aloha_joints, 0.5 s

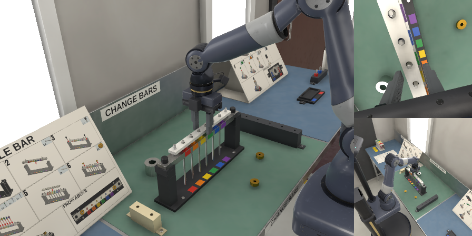R joints -14 28 88 0 63 -76, 482 107 172, 1 0 -100, -100 -1 -1, 38. Torso joints 530. Base. Camera -71 863 712, 58 -67 -47, -77 -63 -6
[-0.250, 0.490, 1.537, -0.005, 1.107, -1.328, 0.35, 0.530, 0.000, 0.000, 0.000]

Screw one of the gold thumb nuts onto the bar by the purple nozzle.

[-0.247, 0.464, 1.520, -0.005, 1.150, -1.331, 0.38, 0.530, 0.000, 0.000, 0.000]
